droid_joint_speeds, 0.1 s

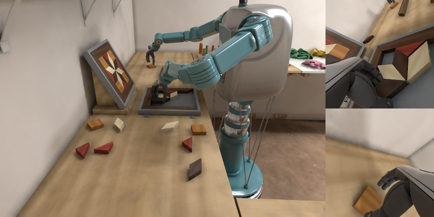R joints 57 53 -47 56 35 -62 58, 578 -592 45, -1 0 -100, 60 -80 0, 68, tips 15 6 124, 21 88 125, 4 88 125. L joints 73 42 -93 111 42 -47 39, 460 84 29, 0 -1 -100, -71 70 -1, 44, tips 15 -16 124, 21 -75 125, 4 -75 126. Torso joints 298. Base. Camera 390 1122 519, 5 -88 -47, -100 -5 0

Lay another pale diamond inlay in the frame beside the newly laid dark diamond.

[0.00, 0.01, 0.00, 0.01, 0.00, -0.01, 0.00, 0.29, 0.000, 0.000, 0.000, 0.000, 0.000, 0.000, 0.000, 0.000, 0.000, 0.16, 0.03, -0.05, 0.10, 0.09, -0.05, 0.05, 0.54, 0.000, 0.000, 0.000, 0.000, -0.009, 0.000, 0.000, 0.000, 0.000, -0.002, 0.000, 0.000, 0.00]
